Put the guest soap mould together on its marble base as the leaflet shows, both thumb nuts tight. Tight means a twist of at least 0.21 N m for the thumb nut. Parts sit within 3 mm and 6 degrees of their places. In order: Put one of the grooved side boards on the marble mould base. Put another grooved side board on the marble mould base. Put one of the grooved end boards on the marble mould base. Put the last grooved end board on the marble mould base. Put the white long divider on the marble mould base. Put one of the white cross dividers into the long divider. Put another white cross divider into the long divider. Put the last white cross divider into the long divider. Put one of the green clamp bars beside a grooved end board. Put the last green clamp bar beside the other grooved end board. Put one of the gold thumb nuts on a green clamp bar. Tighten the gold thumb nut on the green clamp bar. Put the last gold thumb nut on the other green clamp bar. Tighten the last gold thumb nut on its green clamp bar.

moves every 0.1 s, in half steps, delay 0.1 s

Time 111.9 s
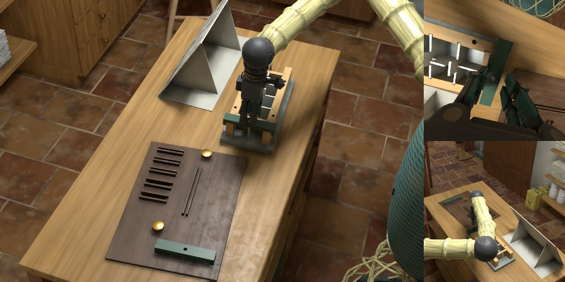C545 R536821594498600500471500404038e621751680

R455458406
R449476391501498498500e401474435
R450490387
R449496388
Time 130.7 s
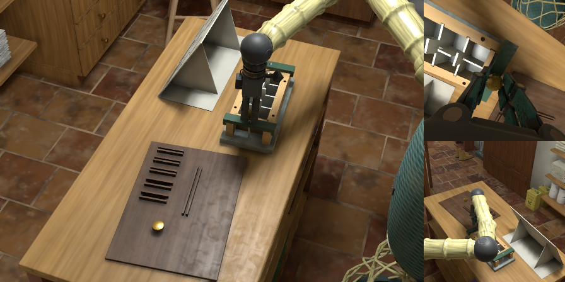C545 R536821597500600500488500401029e623754681

R503506499
R504508500
R503510499
R501510498
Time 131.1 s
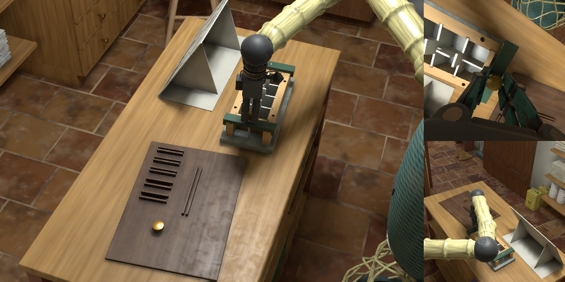C545 R537822597500600500488500401029e623754681

R501510498
R501510498
R501498498
hold
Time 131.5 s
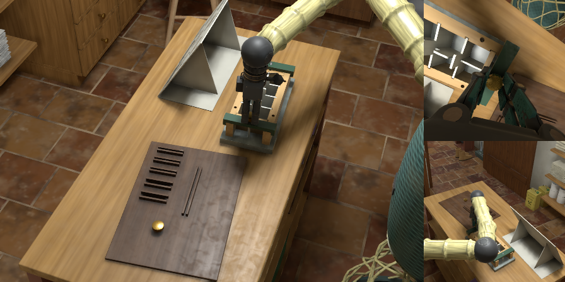C545 R537824597500600500488500401029e623755681

hold
hold
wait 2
R501500498
R501500498500504500500
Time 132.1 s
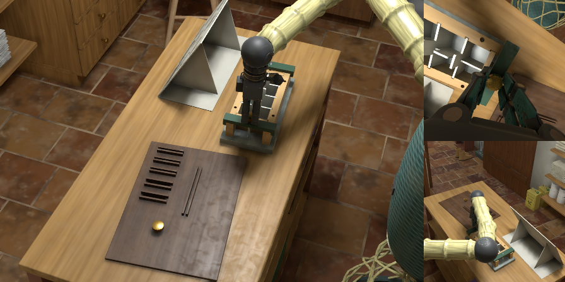C545 R537824597500600500488500401029e623755681

R501500498498526499500
R501500498498552499500
R501500498498576499500
R501500498498594499500
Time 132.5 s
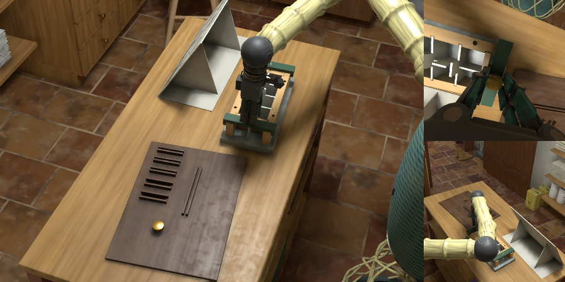C545 R537824597500600500462500407029e623754681

R501500498497600501500e503494499
R501500498497602501500
R501500498497602501500
R501500498497604501500
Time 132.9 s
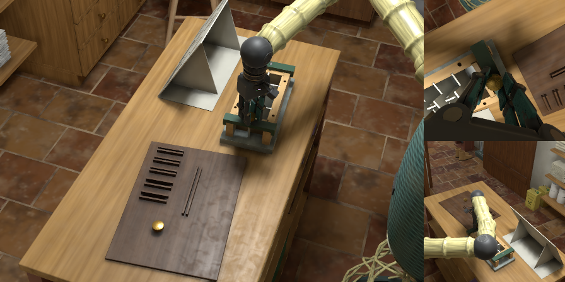C545 R537824597500600500406501467029e623750680

R501500498499604502500
R501500498499602502500e504490497
R501500498499602502500
R501500498499602502500
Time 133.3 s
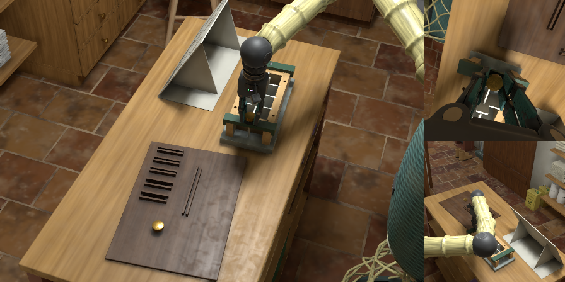C545 R537824598501600500406501533029e623747679

R501500498499602502500
R501500498499602502500e502486496
R501500498499602502500
R501500498499598502500
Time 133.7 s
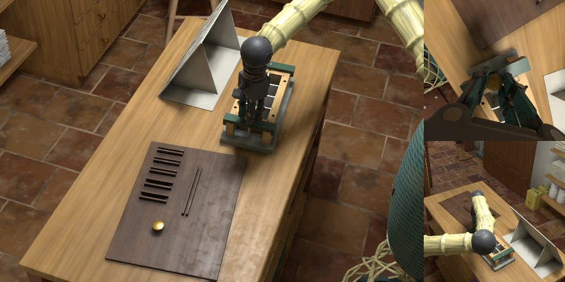C545 R537824598500600500465500594029e624743678

R501500498500574500500
R501500498500548500500
R501500498500536500500
R501500498500534500500
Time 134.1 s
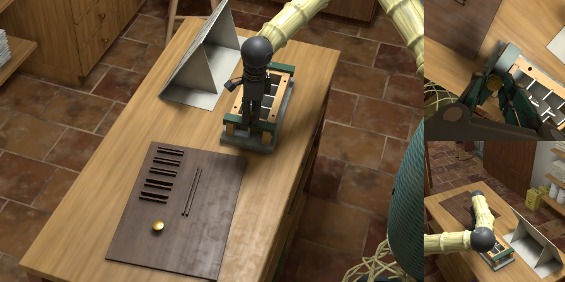C545 R537824598500600500504500600029e624740677

R501500498500534500500e500500500
R501500498498538499500
R501500498497562501500
R499500497499586502500
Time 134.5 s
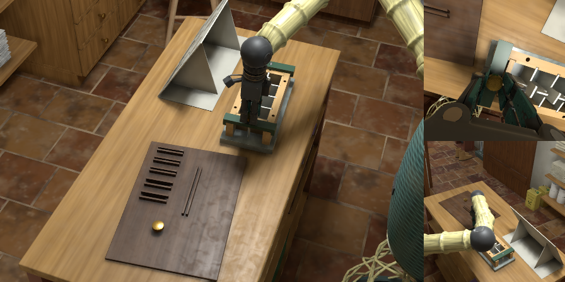C545 R537824598500600500534500594029e624739677

R499500497498598499500
R499500497497602501500e502482492
R499500497499602502500
R501498498499598502500
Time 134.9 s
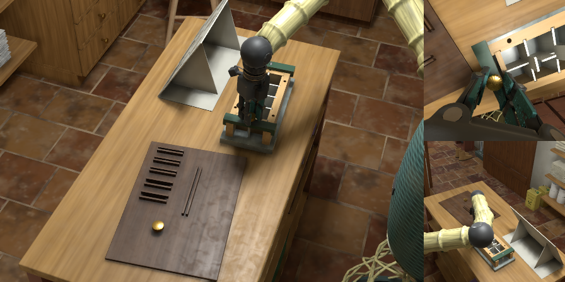C545 R537824598500600500592500538029e624733674

R499498497499586502500
R500498496499568502500
R500494496499538502500e503496499
R500492496
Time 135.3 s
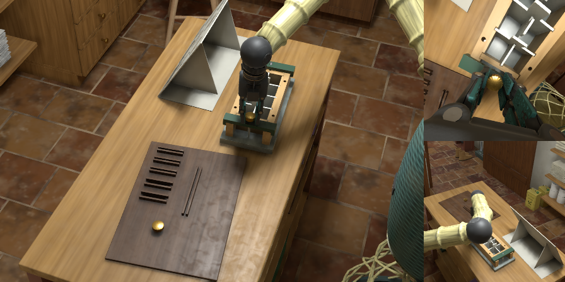C545 R537824598501600501599500490029e624729672

hold
R499490497
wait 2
R500494496
R500498496499500502511
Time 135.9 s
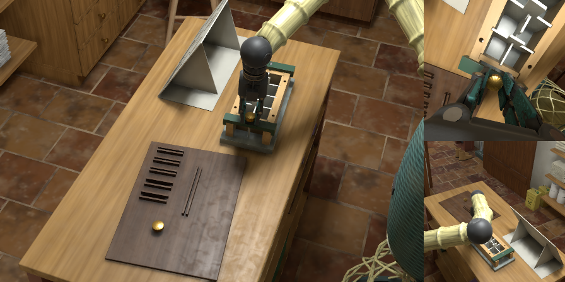C545 R537824598501600500599500489029e624730672

hold
hold
hold
R499500502500494500500
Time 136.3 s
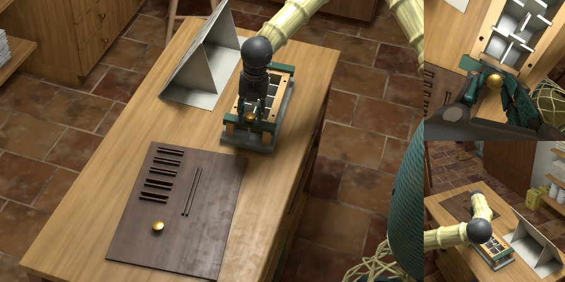C545 R537824597500600500599500489040e624730672

R500500500500472500500
R500500500500446500500
R500500500500422500500
R500500500502406501500
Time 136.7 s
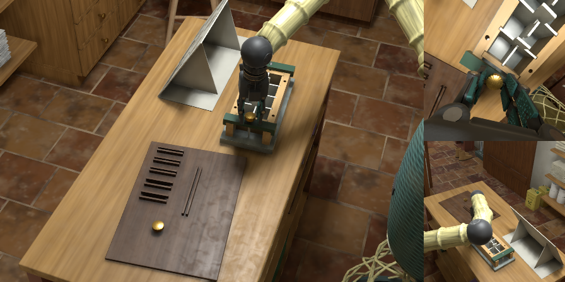C545 R537824597500600500600500510040e625731673

R501500498502400501500e500530513
R501500498500398500500
R500500500501398498500
R498500499503398499500
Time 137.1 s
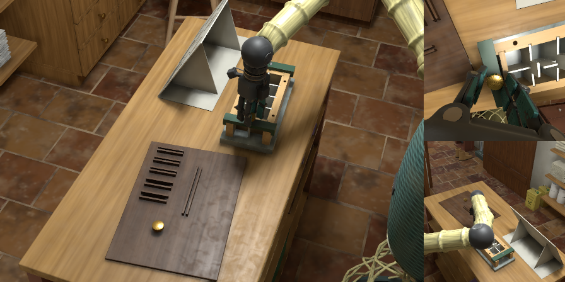C545 R537824597500600500568500574040e625737676

R499500497502396501500e498522508
R501500498500396500500
R502500501500398500500
R500500500500398500500e500524509
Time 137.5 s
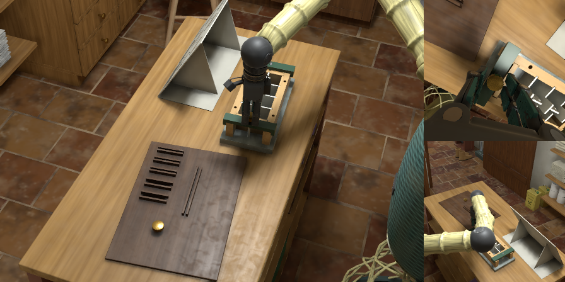C545 R537824597500600500487500599040e624742678

R500500500502398501500
R500500500502398501500
R501500498501398498500e497520505
R499498497501398498500
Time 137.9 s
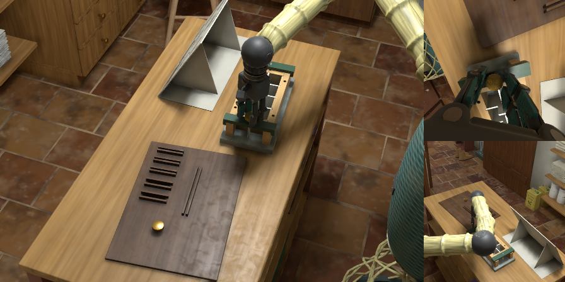C545 R537824598499600500428500570040e624745679

R500500500500398500500
R500498500502398501500
R500500500502398501500e499520506
R499500497501398498500
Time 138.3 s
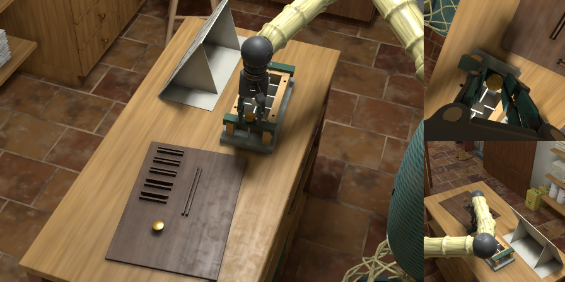C545 R537824598500600500400500500040e624748680

R500502500501398498500
R500500500502398501500
R501498498502398501500e500516504
R501498498500398500500
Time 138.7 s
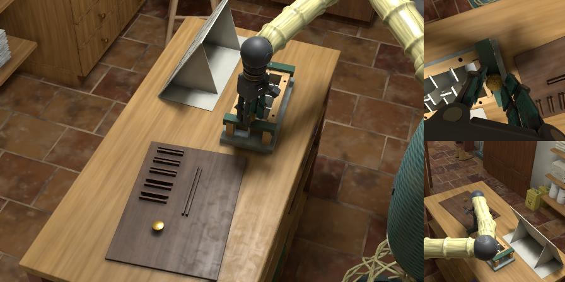C545 R537824598500600500428500431040e623752681

R500500500501398498500
R500500500503398499500e496516503
R499500497502398501500
R500500500500410500500
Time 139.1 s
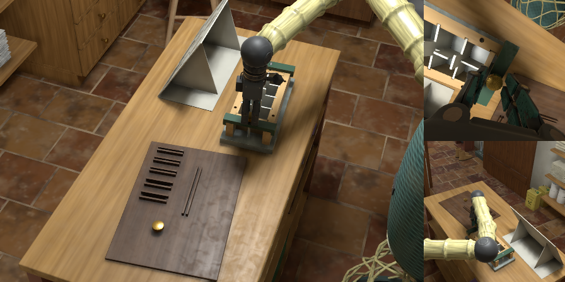C545 R537824597500600500506500400040e623756682

R500500500500428500500
R501500498500456500500
hold
hold
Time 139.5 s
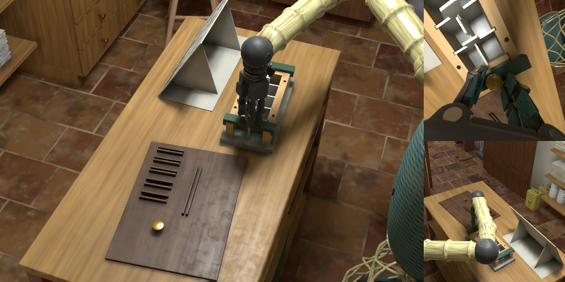C545 R537824597500600500548500412040e623757682

R500500500500500500480
hold
hold
hold
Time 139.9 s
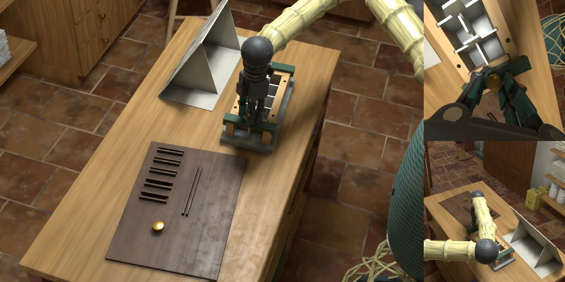C545 R537824598500600500549500413030e623757682

R499500497500502500500
R499500497500522500500
R499500497500548500500
R499500497500574500500e498496499
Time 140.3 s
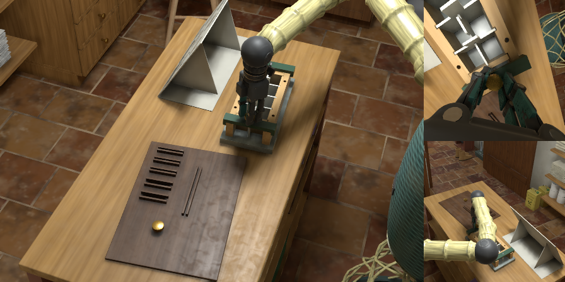C545 R537824598500600500539500408029e623756682

R499500497500592500500
R498500499498600499500
R498500499498602499500
R500500500500584500500
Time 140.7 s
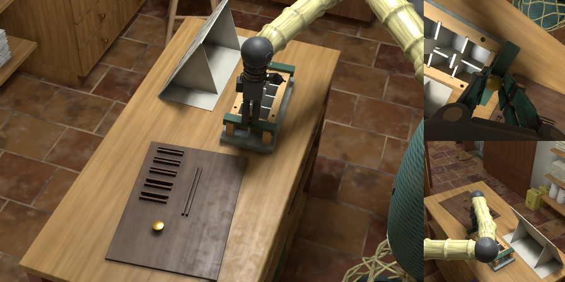C545 R537824597500600500481500402029e623754681

R500500500499558502500
R500500500499540502500e504504502
R500500500500534500500
R498498499499532502500
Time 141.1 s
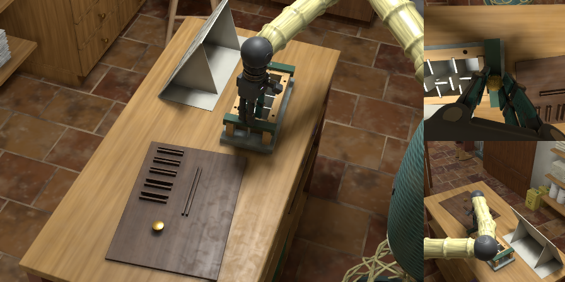C545 R537824597500600500437500423029e623753681

R498498499499534502500
R500498500500544500500
R500498500499570502500
R500498500499594502500
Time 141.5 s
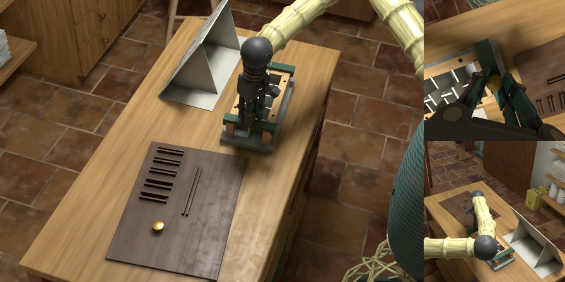C545 R537824597500600500414500449029e623751680

R500498500499600502500e502488496
R501498498499600502500
R501498498499602502500
R501498498499602502500
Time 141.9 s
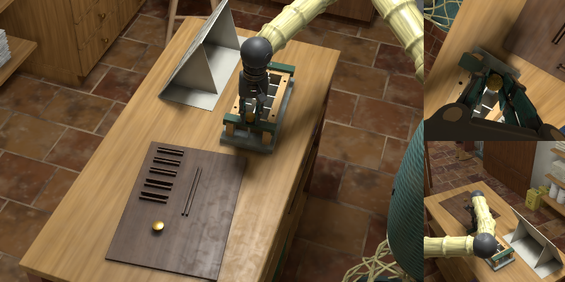C545 R537824597500600500401500512029e623748680

R501498498499602502500e504488497
R501498498499604502500
R501498498499602502500
R501498498500602500500
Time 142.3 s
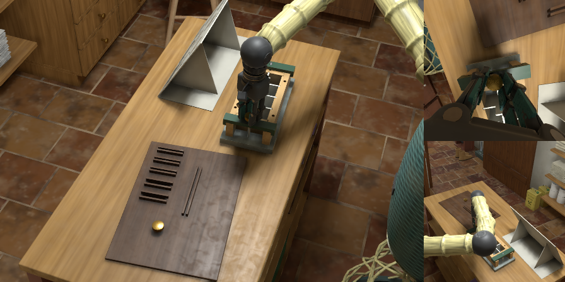C545 R537824598500600500437500578029e624745679

R501498498500604500500
R501498498500602500500e502486496
R501498498497600501500
R501498498497602501500
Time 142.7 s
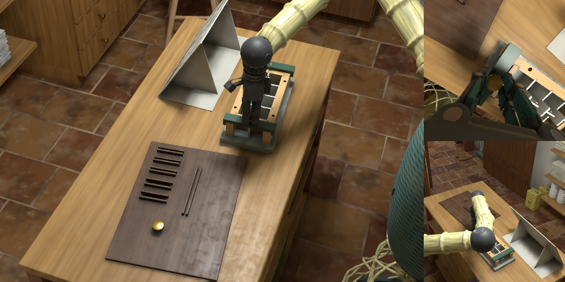C545 R537824598500600500509500600029e624741677

R501498498498602499500
R502498496498602499500
R500498496499602502500e502478492
R500498496499602502500
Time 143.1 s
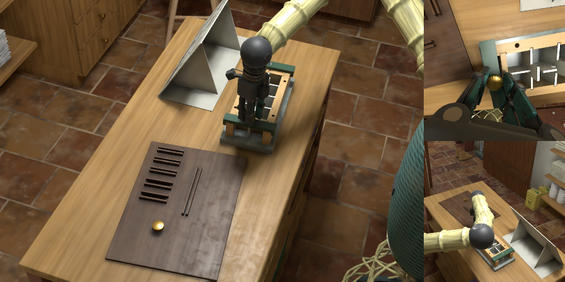C545 R537824598500600500576500565029e624735675

R500498496497596501500
R500498496497580501500
R500498496499558502500
R500498496499528502500
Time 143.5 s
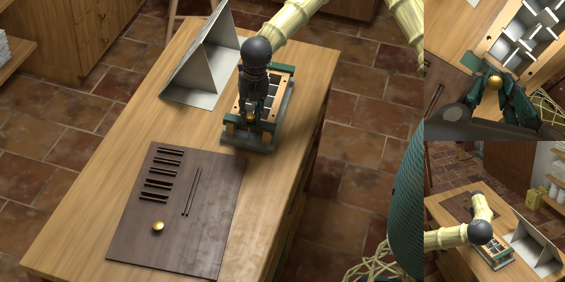C545 R537824598500600500600500502029e624731673

hold
hold
hold
R500500496499498502511
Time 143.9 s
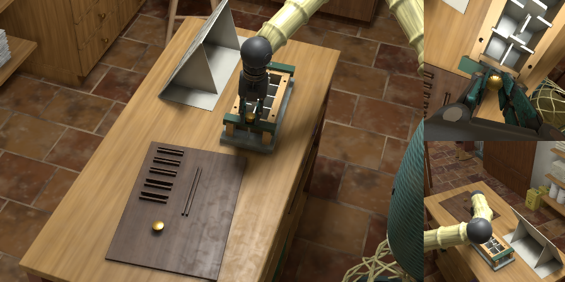C545 R537824598500600500599500489029e624729672

hold
hold
hold
R500500500500496500500
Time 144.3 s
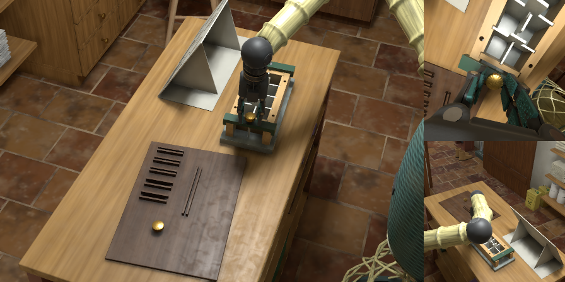C545 R537824597500600500599500489040e624729672

R500498500500474500500e499516506
R500498500500446500500
R500500500500422500500
R500500500501406498500
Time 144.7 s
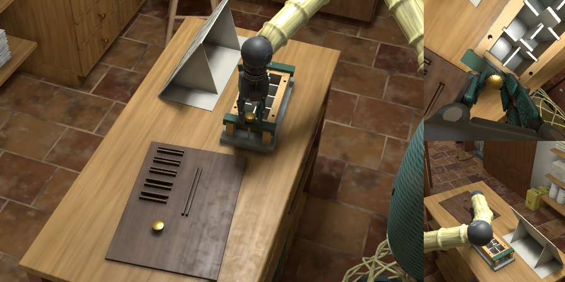C545 R537824597500600500597500526040e625733674

R500500500503400499500
R500500500502398501500e501528512
R501502498500398500500
R500500500500398500500
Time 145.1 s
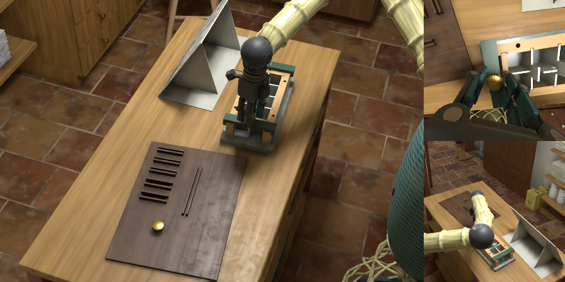C545 R537824598500600500552500585040e624738676

R499498497500398500500
R501498498502398501500e496524507
R500500500502398501500
R500502500500398500500
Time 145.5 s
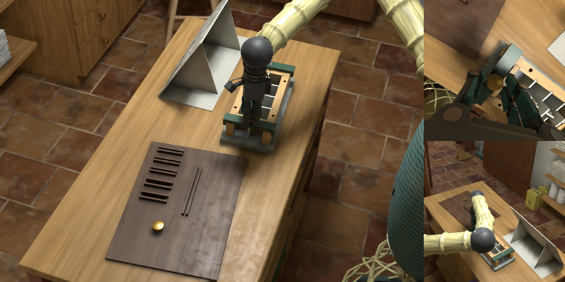C545 R537824597500600500488500599040e624741677

R500500500501398498500
R501500498503398499500e500522509
R501500498500398500500
R500500500500398500500
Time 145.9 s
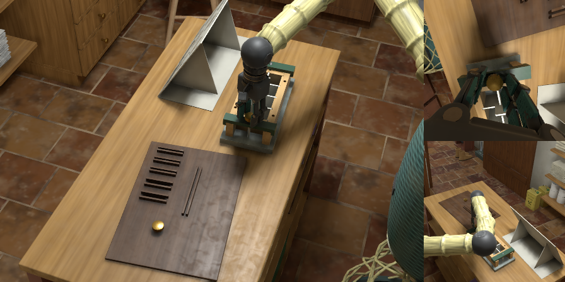C545 R537824597500600500417500555040e624747679

R498500499502396501500
R499498497502396501500e499520506
R500498500501398498500
R502502501501400498500
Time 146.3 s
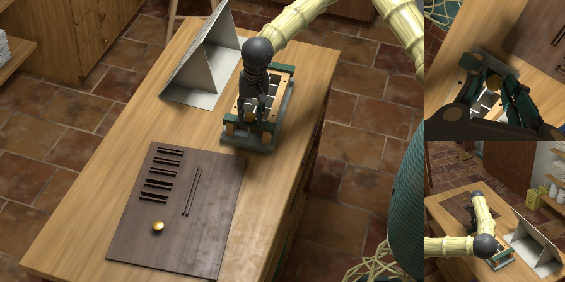C545 R537824597500600500402500482040e624750680

R500500500500398500500
R499500497502398501500e498516504
R499500497502396501500
R500500500501398498500
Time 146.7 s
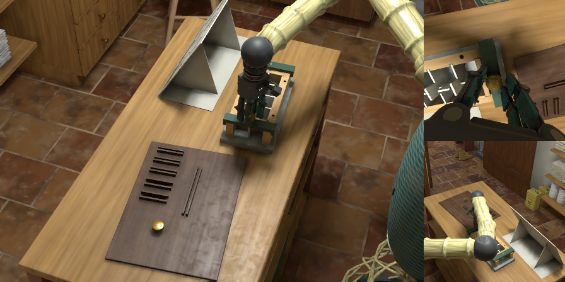C545 R537824597500600500435500424040e623752681

R500498500501398498500e498516504
R501500498502398501500
R500502500502400501500
R500498500500412500500
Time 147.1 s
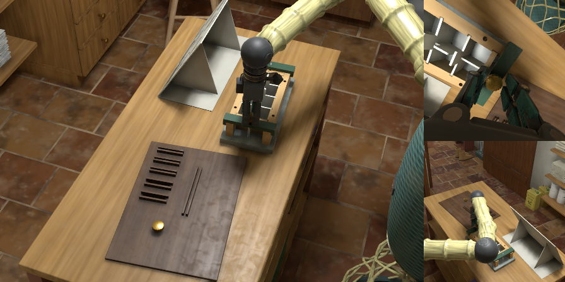C545 R537824598500600500515500401040e623756682

R501498498500426500500
R501500498500456500500e497510501
R500500500501484498500
hold
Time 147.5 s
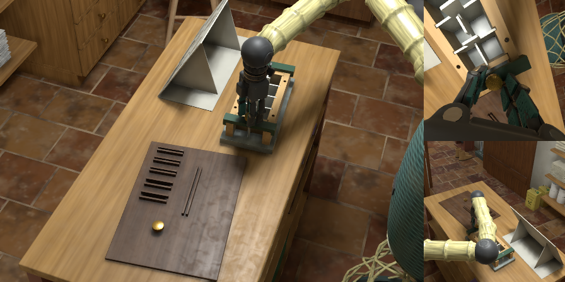C545 R537824598500600500549500413041e623757682

hold
hold
R499500497
hold
R499500497
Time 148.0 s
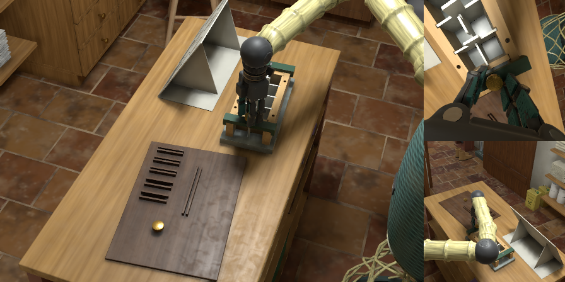C545 R537824597500600500548500412041e623757682

R499500497
hold
hold
R501498498499500502480
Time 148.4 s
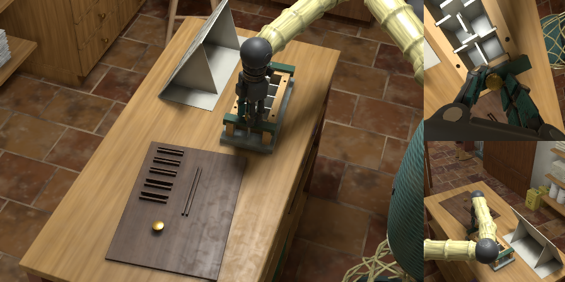C545 R537824597500600500548500412040e622757682

hold
hold
hold
hold
R501500498501520498500
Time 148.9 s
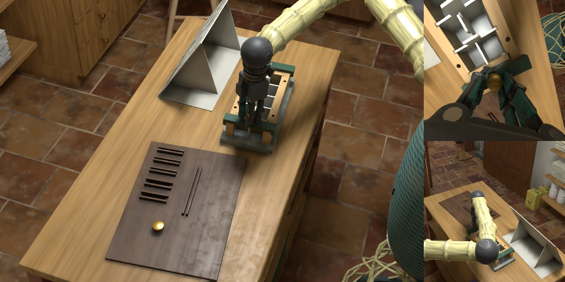C545 R537824597500600500548500412030e623757682

R501500498501548498500
R501500498500574500500
R502500496499592502500e501494498
R502500496500600500500
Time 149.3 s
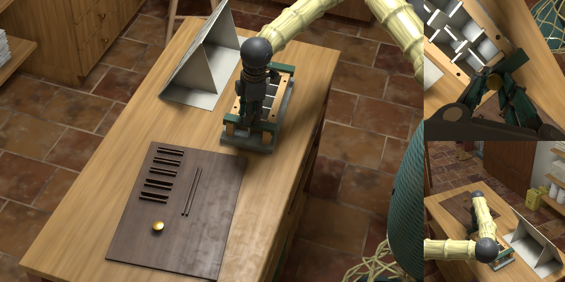C545 R537824597500600500518500402030e623756681

R500500496498604499500
R500500496498604499500
R500500496497602501500
R500500496497602501500e503492499
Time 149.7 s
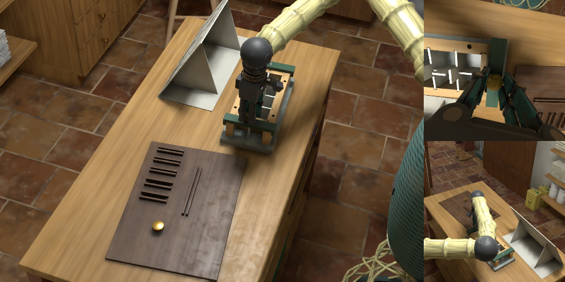C545 R537824598500600501445501416030e623753681

R500500496497602501500
R500500496497590501500
R500500496499564502500
R500500496499544502500
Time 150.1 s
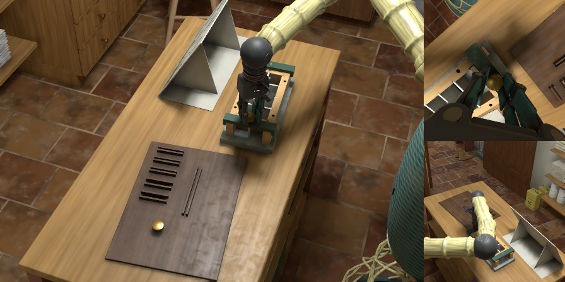C545 R537824598500600500402500479029e623749680

R498500495497536501500
R498498495497536501500
R498498495499534502500
R498498495499542502500e500502500
